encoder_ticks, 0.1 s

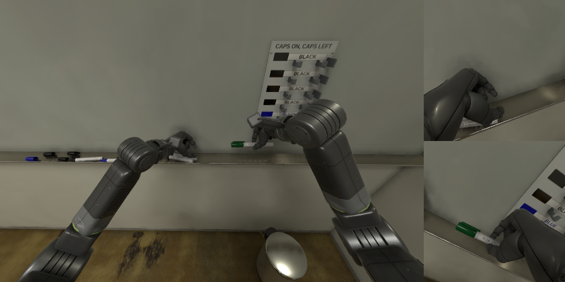R joints 74 24 -27 113 31 -103 42, 604 -146 918, 25 15 -96, 97 -2 25, 2, tips 15 35 124, 16 60 126, 7 45 63, -10 43 56, -22 42 50. L joints 61 24 -30 107 34 -68 48, 643 69 855, 29 -53 -80, -94 1 -34, 13, tips 15 -27 125, 15 -66 125, 6 -44 74, -10 -40 66, -22 -39 59. Torso joints 122. Base. Head 0 21. Camera 225 0 1205, 81 0 -59, 0 -100 0
2889,2324,1738,3336,2402,879,2530,2,15,35,124,16,60,126,7,45,63,-10,43,56,-22,42,50,2743,2324,1707,3269,2439,1274,2599,13,15,-27,125,15,-66,125,6,-44,74,-10,-40,66,-22,-39,59,122,0,0,2048,2048,2283

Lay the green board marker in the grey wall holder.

2898,2341,1760,3370,2414,865,2528,0,17,47,121,18,49,122,7,45,63,-10,43,56,-21,41,51,2743,2324,1707,3269,2439,1274,2599,13,15,-27,125,15,-66,125,6,-44,74,-10,-40,67,-22,-39,59,122,0,0,2048,2047,2284
